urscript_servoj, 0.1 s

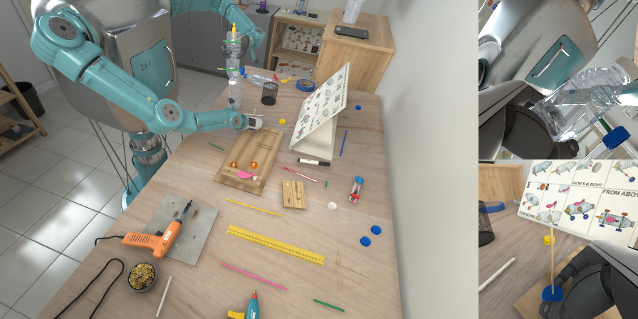R joints 52 -8 -84 50 40 -19 64, 460 214 773, -21 61 -76, 94 33 0, 13, tips 16 28 124, 15 68 125, 7 44 69. L joints 64 79 -80 108 -4 76 -24, 355 205 1088, 39 -92 8, 92 40 0, 21, tips 20 -29 123, 20 -66 125, 4 -63 124. Torso joints 326. Base. Camera 666 -668 1471, -19 67 -72, 94 34 7
servoj([0.9001, -0.1401, -1.4695, 0.8735, 0.6932, -0.3336, 1.1093]) # right
rq_move(221) # right
set_thumb([0.016, 0.028, 0.124]) # right
set_index([0.015, 0.068, 0.125]) # right
set_middle([0.007, 0.044, 0.069]) # right
servoj([1.1219, 1.3852, -1.4023, 1.8810, -0.0642, 1.3259, -0.4115]) # left
rq_move(199) # left
set_thumb([0.020, -0.029, 0.123]) # left
set_index([0.020, -0.066, 0.125]) # left
set_middle([0.004, -0.063, 0.124]) # left
set_torso([0.326])
set_base([0.000, 0.000, 0.0000])

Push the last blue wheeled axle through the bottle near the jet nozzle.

servoj([0.8985, -0.1337, -1.4636, 0.8882, 0.6837, -0.3453, 1.1150]) # right
rq_move(254) # right
set_thumb([0.016, 0.038, 0.122]) # right
set_index([0.016, 0.056, 0.123]) # right
set_middle([0.007, 0.044, 0.067]) # right
rq_move(237) # left
set_thumb([0.022, -0.038, 0.121]) # left
set_index([0.020, -0.058, 0.123]) # left
